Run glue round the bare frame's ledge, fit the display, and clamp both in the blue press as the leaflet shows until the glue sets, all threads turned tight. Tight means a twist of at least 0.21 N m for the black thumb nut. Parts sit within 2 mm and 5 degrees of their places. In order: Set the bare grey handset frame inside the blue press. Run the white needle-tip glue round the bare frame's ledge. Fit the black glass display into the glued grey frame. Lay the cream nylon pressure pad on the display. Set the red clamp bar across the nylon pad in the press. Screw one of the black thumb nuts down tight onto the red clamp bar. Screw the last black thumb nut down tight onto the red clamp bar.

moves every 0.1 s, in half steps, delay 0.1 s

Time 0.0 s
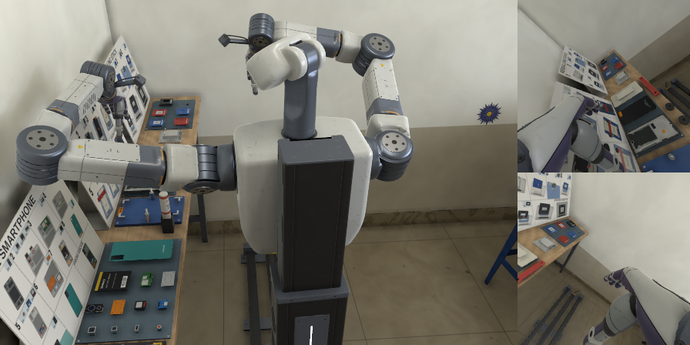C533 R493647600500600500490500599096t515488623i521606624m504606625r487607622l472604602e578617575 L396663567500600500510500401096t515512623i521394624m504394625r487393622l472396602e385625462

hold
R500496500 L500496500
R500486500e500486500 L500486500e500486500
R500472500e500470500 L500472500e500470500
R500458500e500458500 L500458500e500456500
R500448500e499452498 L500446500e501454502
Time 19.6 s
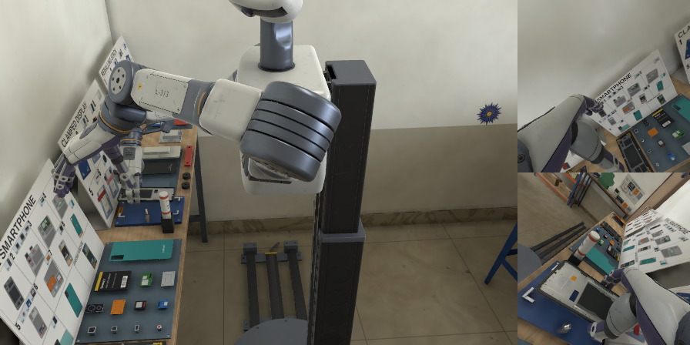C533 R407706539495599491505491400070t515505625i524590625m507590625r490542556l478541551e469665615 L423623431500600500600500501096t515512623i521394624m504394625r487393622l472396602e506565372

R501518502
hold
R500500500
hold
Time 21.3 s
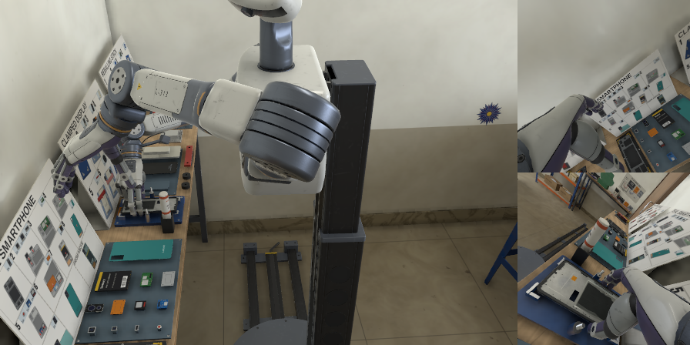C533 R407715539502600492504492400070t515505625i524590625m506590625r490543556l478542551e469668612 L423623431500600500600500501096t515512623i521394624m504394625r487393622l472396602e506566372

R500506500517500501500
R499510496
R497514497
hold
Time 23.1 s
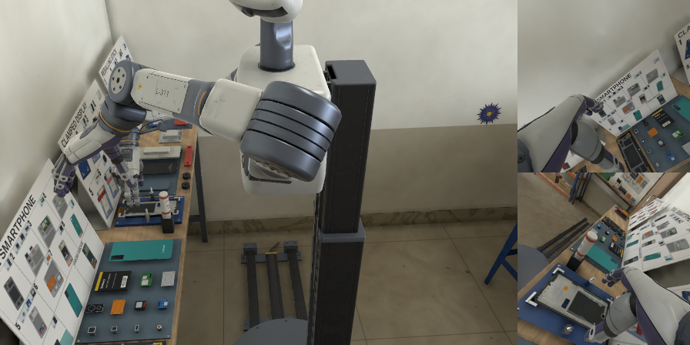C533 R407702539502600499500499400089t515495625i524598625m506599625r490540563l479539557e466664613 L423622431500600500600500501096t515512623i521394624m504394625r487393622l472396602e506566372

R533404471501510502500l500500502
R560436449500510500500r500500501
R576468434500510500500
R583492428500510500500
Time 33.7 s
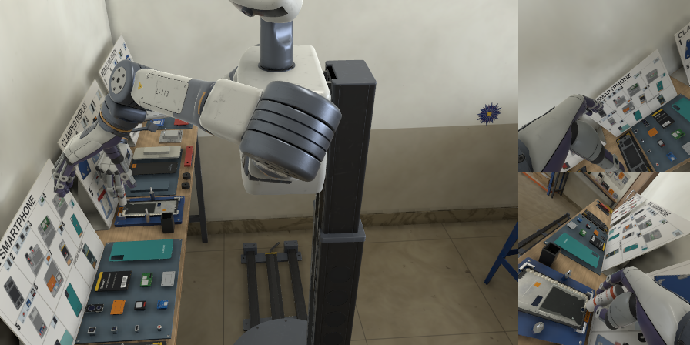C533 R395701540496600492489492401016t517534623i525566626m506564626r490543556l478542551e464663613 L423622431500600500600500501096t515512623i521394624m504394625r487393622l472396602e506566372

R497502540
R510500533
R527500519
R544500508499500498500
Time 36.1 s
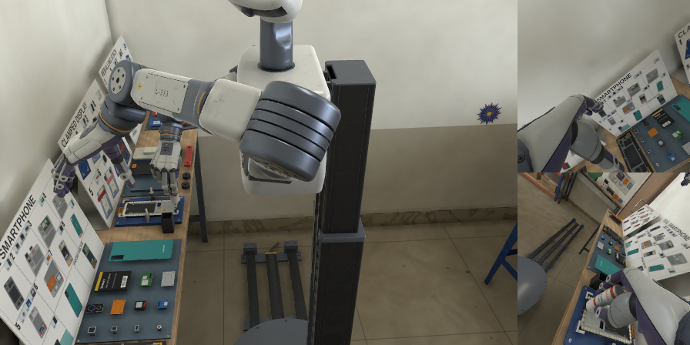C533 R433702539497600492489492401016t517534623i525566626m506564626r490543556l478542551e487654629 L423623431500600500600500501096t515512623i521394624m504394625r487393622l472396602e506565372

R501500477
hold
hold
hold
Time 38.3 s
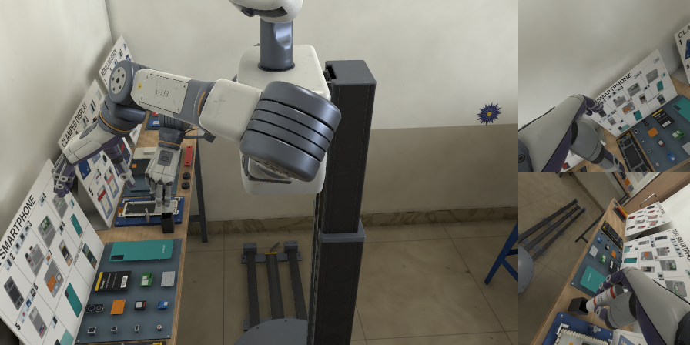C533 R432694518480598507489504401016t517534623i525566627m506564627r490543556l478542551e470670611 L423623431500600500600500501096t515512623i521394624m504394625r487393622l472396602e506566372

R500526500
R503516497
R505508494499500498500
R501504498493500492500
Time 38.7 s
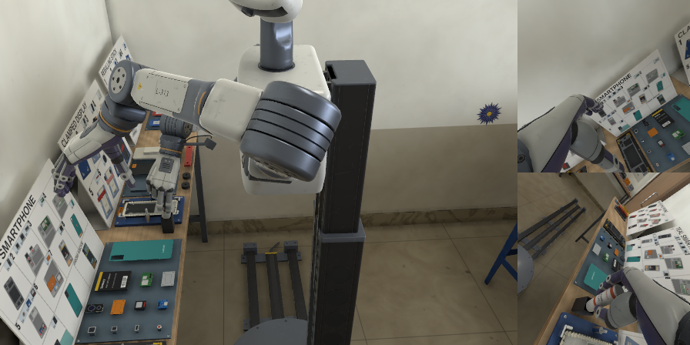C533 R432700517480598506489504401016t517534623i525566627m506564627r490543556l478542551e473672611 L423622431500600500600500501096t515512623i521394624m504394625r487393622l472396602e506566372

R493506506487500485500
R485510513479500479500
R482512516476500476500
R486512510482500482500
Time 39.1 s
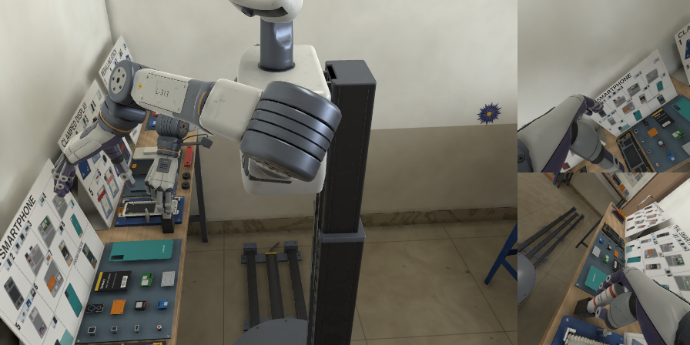C533 R432701518488599499489497401016t516534623i525566627m506564627r490543556l478542551e475670613 L423622431500600500600500501096t515512623i521394624m504394625r487393622l472396602e506566372

R493510504
R500506500
hold
hold
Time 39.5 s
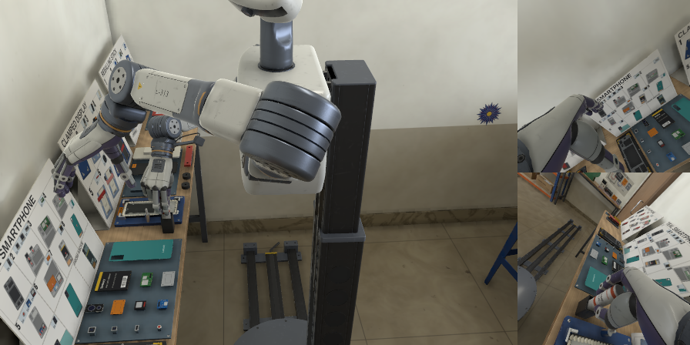C533 R430703519496600491488490401016t516534623i525566627m506564627r490543556l478542551e476669615 L423622431500600500600500501096t515512623i521394624m504394625r487393622l472396602e506566372

hold
R500502500t500508498i499496499m500497499
Rt499500500i500499500m500499500
R500500500t500498500i500502500m500502500
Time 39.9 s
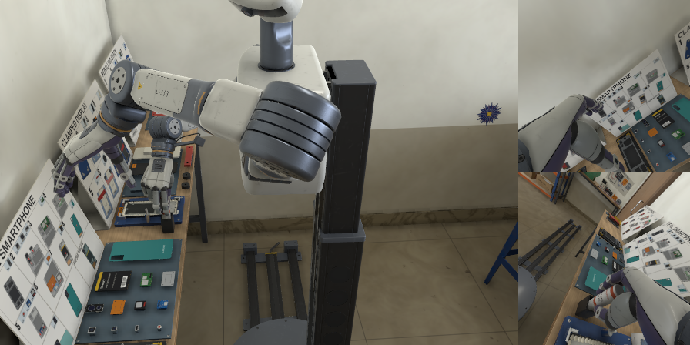C533 R430703519496600491488490401016t516534624i525566627m506565627r490543556l478542551e476669615 L423622431500600500600500501096t515512623i521394624m504394625r487393622l472396602e506566372

R500496500t500496500i500504500m500504500
R500488500t500489500i500511499m500511499r500499502l500499501
R500474500t499476500i499521498m500521498r501496503l501497503
R500452500500498500500t499470501i499526499m500526499r500499505l501498505
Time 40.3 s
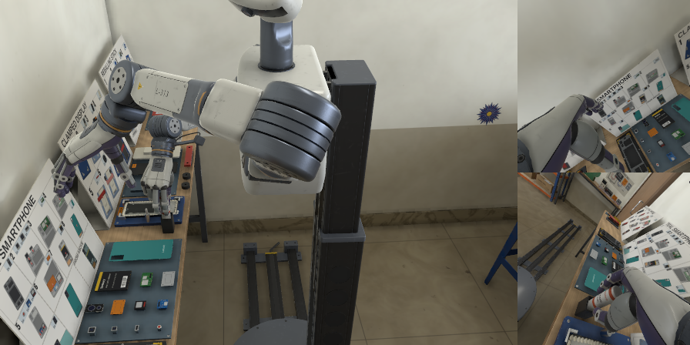C533 R430701519496599491488490401038t516523624i525577626m506576626r490542557l478540552e475668615 L423622431500600500600500501096t515512623i521394624m504394625r487393622l472396602e506566372

R500432500502498499500i499518499r500499504
R499410502502496501500m500510500r500500507l500500503
R495400510502496501500r500499505l500501503
R483418541502496501500l500500503
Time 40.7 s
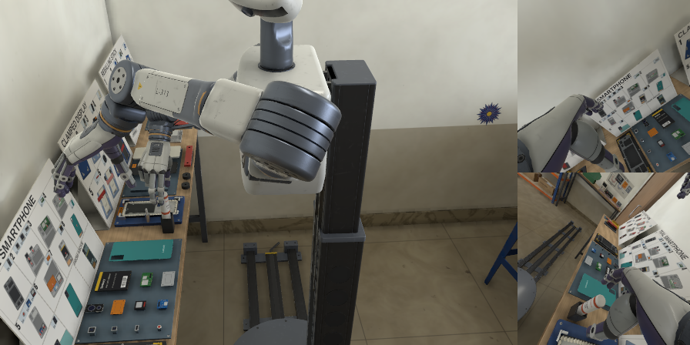C533 R430687519495600492490491401080t515500625i524594625m506595626r490540563l478539556e471665616 L423622431500600500600500501096t515512623i521394624m504394625r487393622l472396602e506566372

R471456571502496501500r500500502
R464498596502494501500
R460522604502494501500l501500501
R458536604502496501500
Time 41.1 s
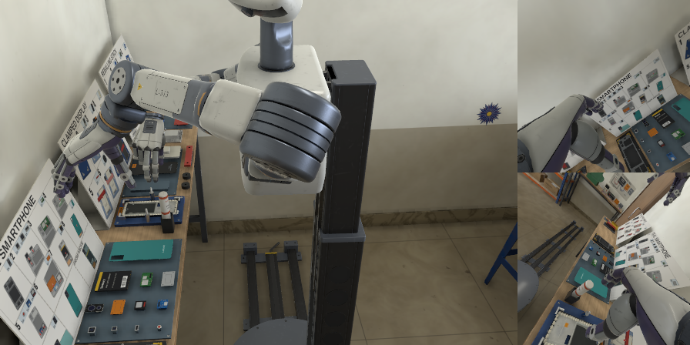C533 R424681536494600493494493400080t515499625i524595625m506595626r490540566l478539559e474653625 L423622431500600500600500501096t515512623i521394624m504394625r487393622l472396602e506566372

R458538604502496501500
R458538604503496503500
R458536604503494503500
R458538604503494503500
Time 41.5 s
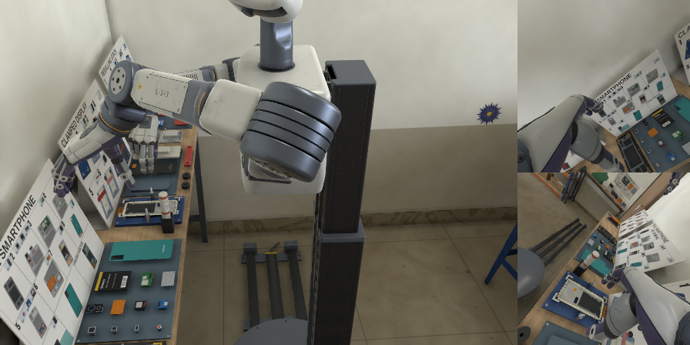C533 R417687554493600494497494400080t515499625i524595625m506595626r490540566l479539559e481648630 L423623431500600500600500501096t515512623i521394624m504394625r487393622l472396602e506566372

R458536604503496503500
R458538604503496503500
R460536604503496503500
R459538602502494501500
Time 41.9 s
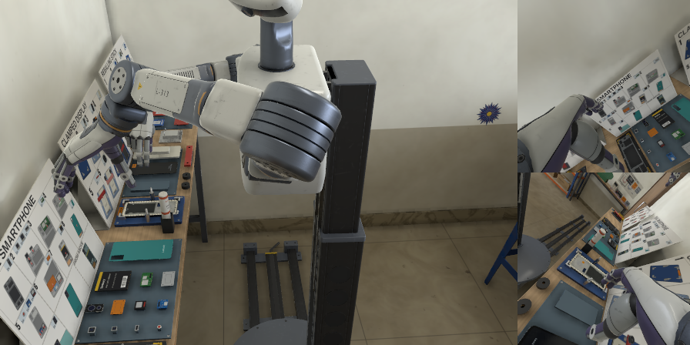C533 R408694575491600495500495400080t515499625i524595625m506595626r490540566l479539559e484646631 L423622431500600500600500501096t515512623i521394624m504394625r487393622l472396602e506566372

R460542597504496501500
R467556579505496503500
R477570557505496503500
R488570531
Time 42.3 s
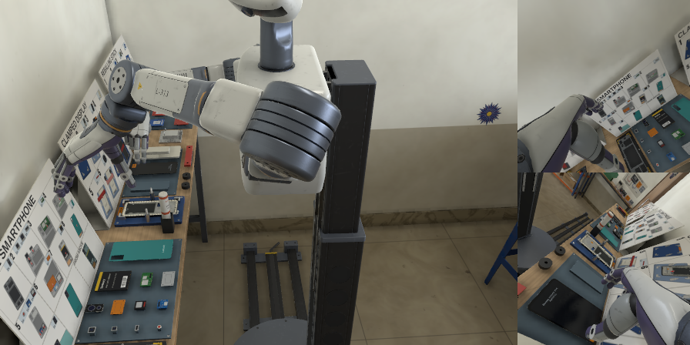C533 R401706594490599497504497400080t515499625i524595625m506595626r490540566l479539559e480650628 L423622431500600500600500501096t515512623i521394624m504394625r487393622l472396602e506566372

R495554512
R500530500
hold
hold
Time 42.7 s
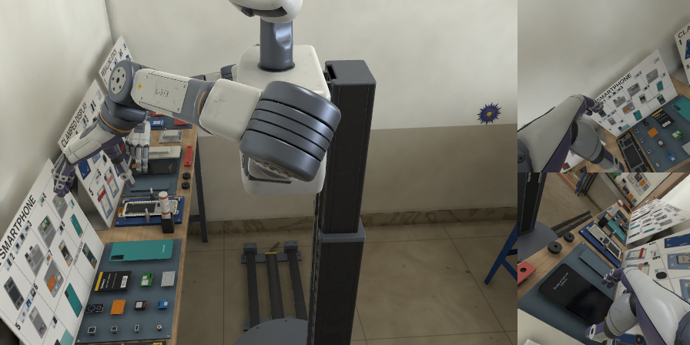C533 R400713596490599498504498400080t515499625i524595625m506595626r490540566l479539559e479653627 L423622431500600500600500501096t515512623i521394624m504394625r487393622l472396602e506566372

hold
hold
R498512501500498500500
R498524499
R499530498
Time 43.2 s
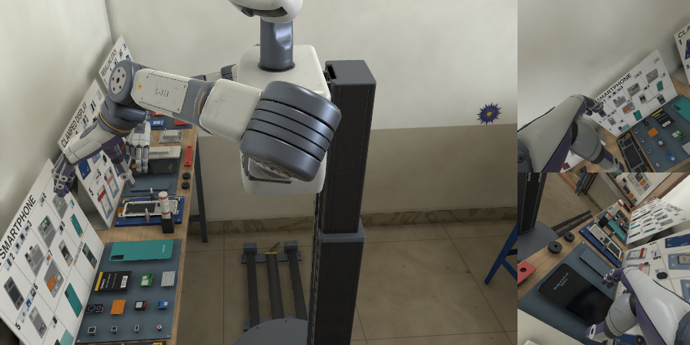C533 R400714596490599498505498400080t515499625i524595625m506595626r490540566l479539559e479654626 L423622431500600500600500501096t515512623i521394624m504394625r487393622l472396602e506566372

R500526500
hold
R500506500
hold
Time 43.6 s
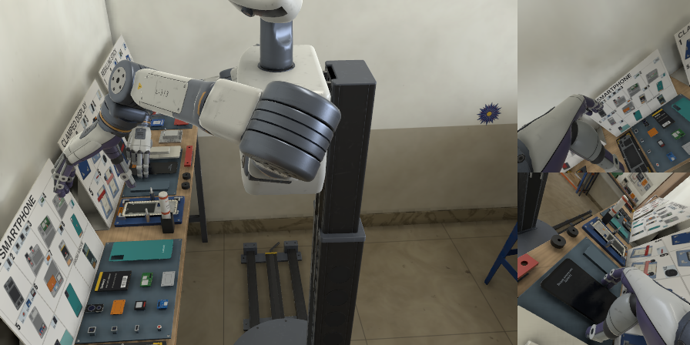C533 R400719595490599498505498400081t515499625i524595625m506595626r490540566l479539559e479656625 L423622431500600500600500501096t515512623i521394624m504394625r487393622l472396602e506566372

hold
Rt500504500i500493501m500496500
R500500500
Ri500494500m500496500
Rt500504500i500497500m500495500
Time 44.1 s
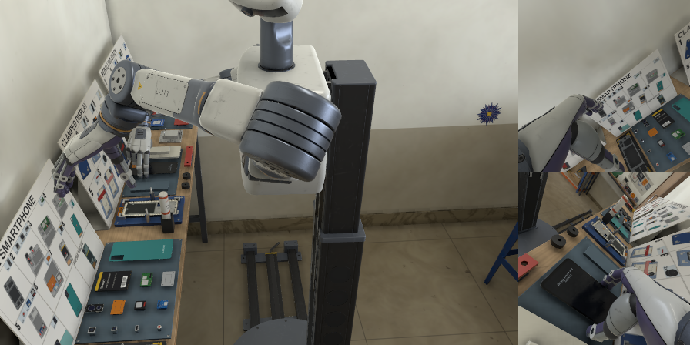C533 R400719595490599498505499400074t515501625i524589626m506591626r490540566l479539559e479656625 L423622431500600500600500501096t515512623i521394624m504394625r487393622l472396602e506566372

Rt500504500i500497500m500495500
Ri500495500m500495500
Rt500501500m500495500
Rt500499500i500501500m500499500
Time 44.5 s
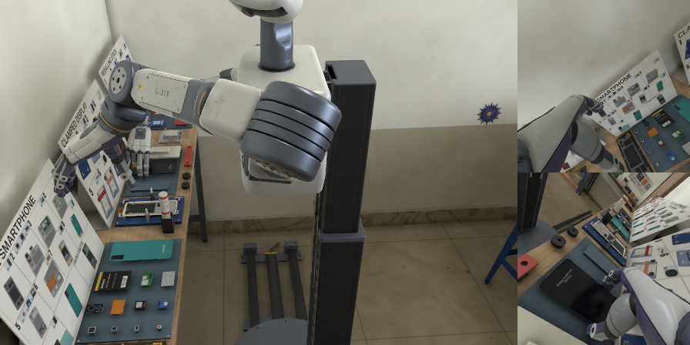C533 R400719595490599498505498400068t515503624i524586626m506586626r490540566l479539559e479656625 L423622431500600500600500501096t515512623i521394624m504394625r487393622l472396602e506566372

Rt500505500i499500500m500499499r500500499
Rt501512500i499498500m500497499r500500497l500500498
R500498500t501516500i499494500m500495499
R500484500t501514500m500494499r500500497l501500497
R500466500t500514500i500492500m500492499r500500497
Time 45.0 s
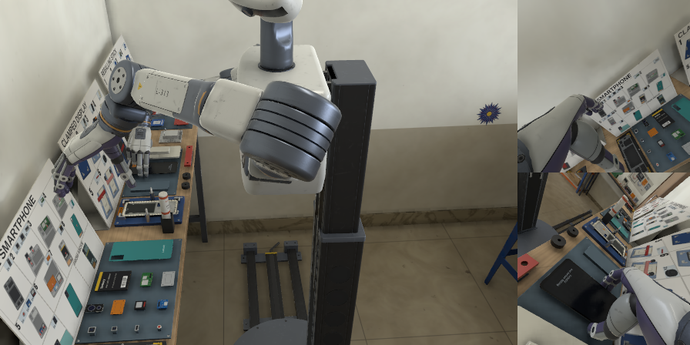C533 R400719595490599498505498400066t515505624i523586626m506586625r490540564l479539558e479656625 L423622431500600500600500501096t515512623i521394624m504394625r487393622l472396602e506566372

R499438498499500502500r500500497l501501498
R502418493r500500497l500500498
R505410469499500502500r500500497l500500498
R509422439497500503500
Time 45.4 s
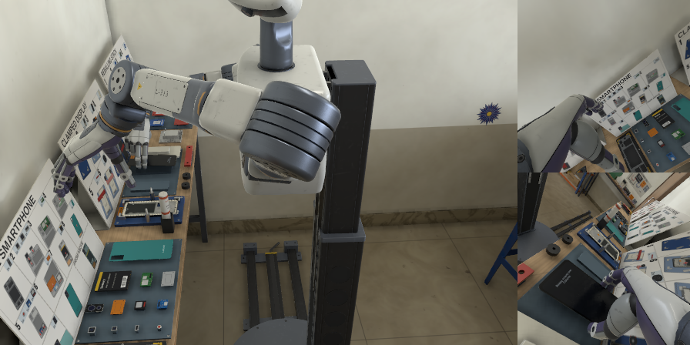C533 R400708595489599497505498400066t515505624i524586626m506586625r490540561l479540555e480652628 L423622431500600500600500501096t515512623i521394624m504394625r487393622l472396602e506566372

R511452409r500501497l500501498
R514480394497500503500e497506497
R516498385497500503500
R516500385497500503500r499501498l500501498
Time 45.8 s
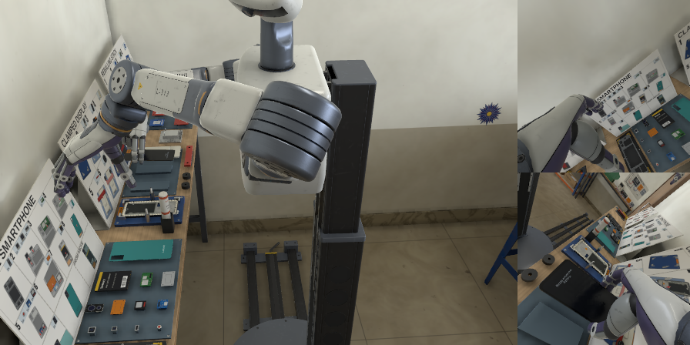C533 R402697576486599496505497400066t515505624i524585626m506586625r490541558l479541553e480651628 L423623431500600500600500501096t515512623i521394624m504394625r487393622l472396602e506566372

R514500385497500503500
R515500383497500503500
R515504387497500505500r500502499
R516512391497500505500
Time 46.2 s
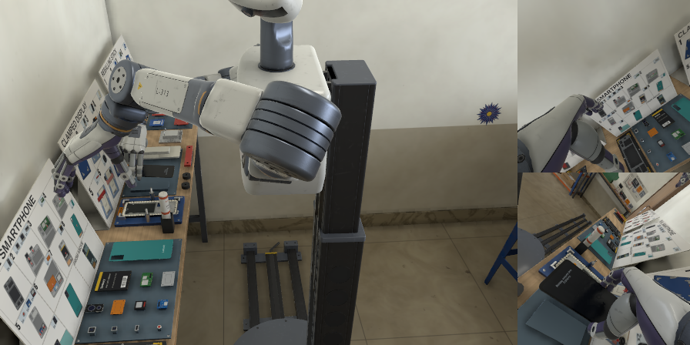C533 R405697556485599495505495400066t515505624i524585626m506586625r490541556l478541551e477656624 L423622431500600500600500501096t515512623i521394624m504394625r487393622l472396602e506566372

R511540417497500503500
R507564446497500503500
R503570476
R502556493
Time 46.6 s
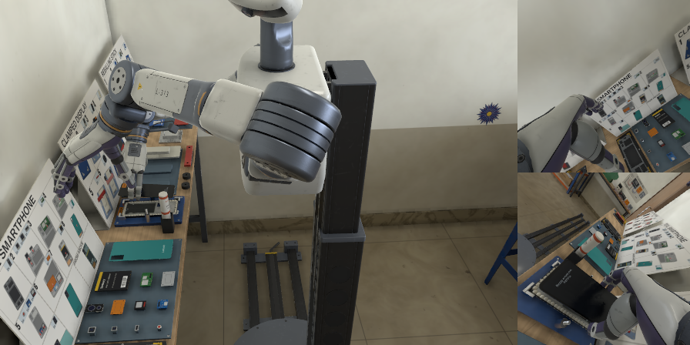C533 R407706539482598493505494400066t515505624i524585626m506586625r490543556l478541551e474666617 L423623431500600500600500501096t515512623i521394624m504394625r487393622l472396602e506566372

R502530501
R501512502498500501500
hold
hold
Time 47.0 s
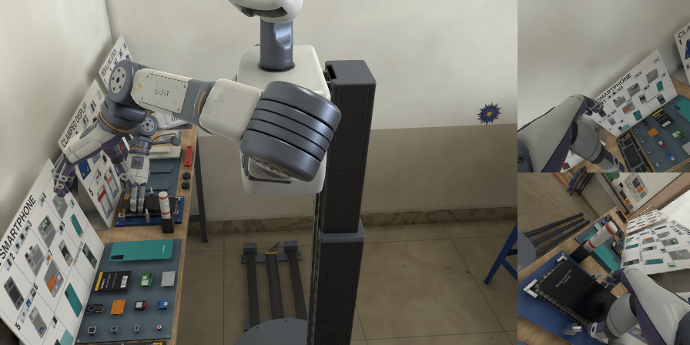C533 R407712538482598492505493400066t515505624i524585626m506586625r490543556l478541551e475667616 L423622431500600500600500501096t515512623i521394624m504394625r487393622l472396602e506566372

hold
R501506498502500499500
R501512498
R499514496
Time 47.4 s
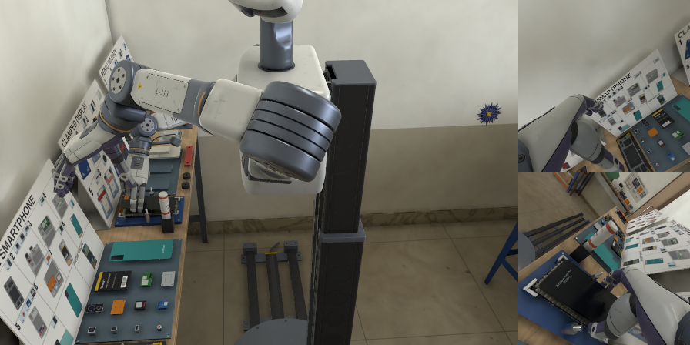C533 R407712538482598493505494400066t515505624i524585626m506586625r490543556l478541551e475667616 L423622431500600500600500501096t515512623i521394624m504394625r487393622l472396602e506566372

R500510500
R502506499
R507502502
R505500503
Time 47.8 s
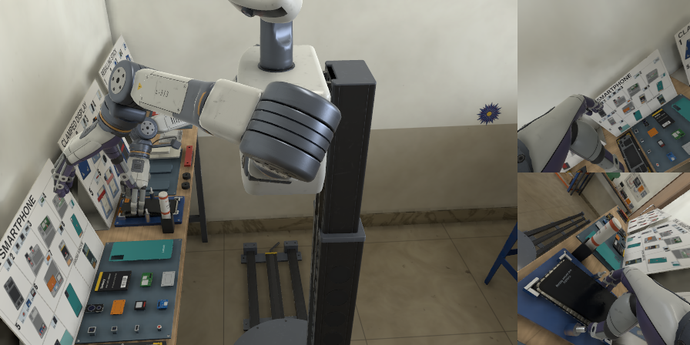C533 R407714538482598493505494400066t515505624i524585626m506586625r490543556l478541551e475668616 L423622431500600500600500501096t515512623i521394624m504394625r487393622l472396602e506566372

R502500506502500499500
R499502502506500498500
R498504501510500499500
R499506496508500498500
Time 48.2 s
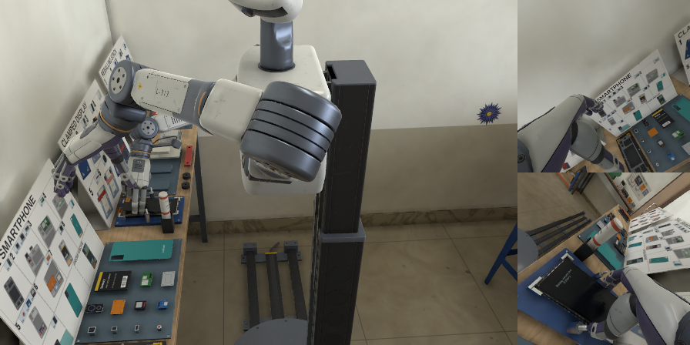C533 R408715539482598496505497400065t515505624i524585626m506586625r490543556l478541551e475667616 L423622431500600500600500501096t515512623i521394624m504394625r487393622l472396602e506566372

R499506496505500496500
hold
hold
hold
